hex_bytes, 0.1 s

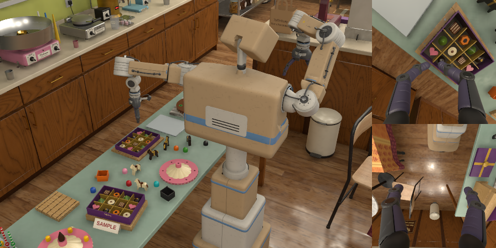R 525 872 1787, 0 100 0, -85 0 52, 126, tips 0 -74 146, 0 74 147. L -302 1179 1922, 0 100 0, 25 0 -97, 16, tips 0 17 146, 0 -16 146. Base. Camera 1298, -1 54 84, 100 3 0

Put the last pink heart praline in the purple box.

8047FC7FF8008008000008008008008008008008097E68B4800800800D40800800800800800800800800800
